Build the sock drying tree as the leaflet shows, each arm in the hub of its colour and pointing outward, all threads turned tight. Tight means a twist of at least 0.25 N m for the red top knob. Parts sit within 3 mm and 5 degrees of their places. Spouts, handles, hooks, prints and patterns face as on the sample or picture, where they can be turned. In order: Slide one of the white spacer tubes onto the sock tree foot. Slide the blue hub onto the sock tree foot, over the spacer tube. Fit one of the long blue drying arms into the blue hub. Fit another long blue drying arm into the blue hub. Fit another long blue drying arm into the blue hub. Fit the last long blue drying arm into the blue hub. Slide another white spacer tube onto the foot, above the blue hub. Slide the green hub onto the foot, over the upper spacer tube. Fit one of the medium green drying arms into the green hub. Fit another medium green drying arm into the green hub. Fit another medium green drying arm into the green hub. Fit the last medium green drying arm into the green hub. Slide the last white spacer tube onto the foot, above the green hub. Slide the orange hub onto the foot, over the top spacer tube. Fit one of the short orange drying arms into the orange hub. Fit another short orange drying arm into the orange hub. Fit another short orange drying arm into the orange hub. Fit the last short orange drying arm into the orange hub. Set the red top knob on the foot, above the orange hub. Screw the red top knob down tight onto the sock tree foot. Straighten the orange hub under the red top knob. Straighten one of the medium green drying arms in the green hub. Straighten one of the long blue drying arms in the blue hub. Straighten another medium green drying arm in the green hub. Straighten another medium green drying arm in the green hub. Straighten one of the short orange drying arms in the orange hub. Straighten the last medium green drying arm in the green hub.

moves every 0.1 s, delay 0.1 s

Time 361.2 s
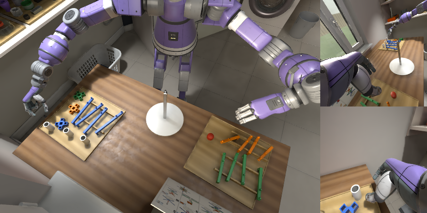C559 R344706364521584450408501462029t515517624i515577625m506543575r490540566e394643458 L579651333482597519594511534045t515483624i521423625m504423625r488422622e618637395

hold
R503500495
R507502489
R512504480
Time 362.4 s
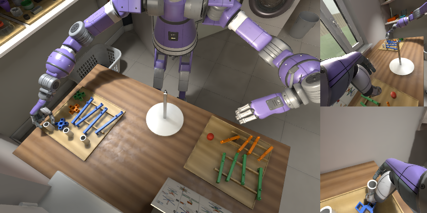C559 R352715351521584450407500462029t515517624i515577625m506544574r490540566e400654447 L579651333482597519594510534045t515483624i521423625m504423625r488422622e618637395

R500502500
hold
Rt500503500i500497500
Rt500505500i500495500
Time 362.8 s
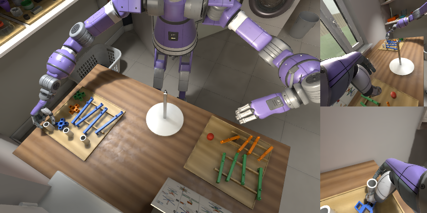C559 R352716351521584450407500462028t515517624i515577625m506544574r490540566e401654447 L579651333482597519594511534045t515483624i521423625m504423625r488422622e618637395

hold
Rt500505500i500495500
Rt500504500i500495500
Rt500504500i500495500
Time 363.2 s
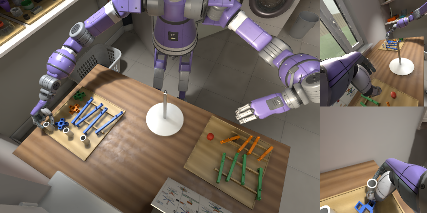C559 R352716351521584450407500462020t515522625i515571625m506544574r490540566e401654447 L579651333482597519594511534045t515483624i521423625m504423625r488422622e618637395

Rt500504500i500495500
Rt499505500i499495500
Ri500495500
Rt500504499i500495499m500500499r500500499
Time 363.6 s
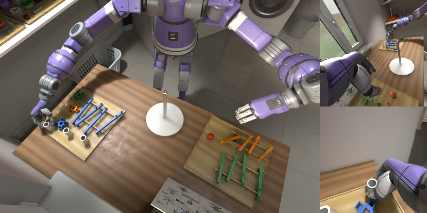C559 R352716351521584450407500462015t515526625i515567626m506544574r490540566e401654447 L579651333482597519594511534045t515483624i521423625m504423625r488422622e618637395

Rt501510497i501490497m500500497r500500497
Rt502514496i502486496
Ri502487496m500500497r500500497
Rt501515496i502486496m500500497r500500497
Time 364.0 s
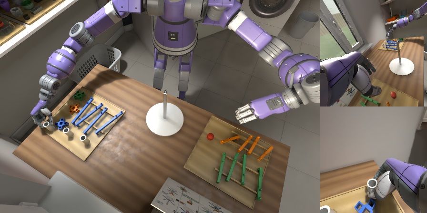C559 R352716351521584450407500462013t515527624i515566625m506544572r490540563e401654447 L579651333482597519594511534045t515483624i521423625m504423625r488422622e618637395

Rm500500497r500500497
Rm500500497r500500497
hold
R500499500t502515496m500500497r500501497
R500496500
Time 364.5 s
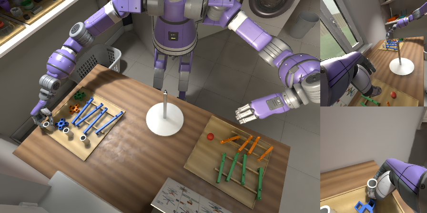C559 R352716351521584450407500462013t515527624i515566625m506544568r490540560e401654447 L579651333482597519594511534045t515483624i521423625m504423625r488422622e618637395

R501491500m500500497
R505483500m500500497r500501498
R511476500
R523473498500499500500
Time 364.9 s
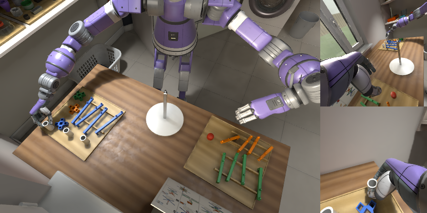C559 R353711351520584450407500462013t515527624i515566625m506544564r490541557e398651450 L579651333482597519594511534045t515483624i521423625m504423625r488422622e618637395

R536471496m500501499r499502499e491482519
R549471495500498500500
R555473496500496499500
R561475496500494499500
